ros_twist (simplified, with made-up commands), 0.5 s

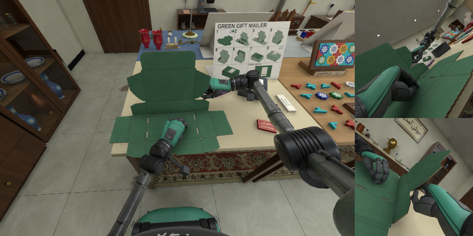R 604 -150 851, 6 54 -84, 10 83 55, 0, tips 33 78 94, 29 110 121, 6 40 64, -10 37 59, -22 38 54. L 468 -53 809, 63 -36 -69, -59 35 -72, 0, tips 13 -51 120, 22 -54 126, 3 -55 126, -13 -50 122, -27 -49 109. Base. Head -3 43. Camera 138 -4 1282, 63 -4 -77, -5 -100 1

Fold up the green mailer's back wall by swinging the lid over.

right_twist: {linear: {x: -0.031, y: 0.004, z: -0.006}, angular: {x: -0.34, y: 0.03, z: 0.28}}
right_gripper: {position: 0.000}
right_thumb: {thumb_x: 0.000, thumb_y: 0.000, thumb_z: 0.000}
right_index: {index_x: 0.002, index_y: -0.003, index_z: 0.000}
right_middle: {middle_x: 0.000, middle_y: 0.000, middle_z: 0.000}
right_ring: {ring_x: 0.000, ring_y: 0.000, ring_z: 0.000}
right_little: {little_x: 0.000, little_y: 0.000, little_z: 0.000}
left_twist: {linear: {x: 0.000, y: 0.000, z: 0.000}, angular: {x: 0.00, y: 0.00, z: 0.00}}
left_gripper: {position: 0.000}
left_thumb: {thumb_x: 0.000, thumb_y: 0.000, thumb_z: 0.000}
left_index: {index_x: 0.000, index_y: 0.000, index_z: 0.000}
left_middle: {middle_x: 0.000, middle_y: 0.000, middle_z: 0.000}
left_ring: {ring_x: 0.000, ring_y: 0.000, ring_z: 0.000}
left_little: {little_x: 0.000, little_y: 0.000, little_z: 0.000}
cmd_vel: {linear: {x: 0.000, y: 0.000}, angular: {z: 0.000}}
head: {pan: 0.00, tilt: 0.00}
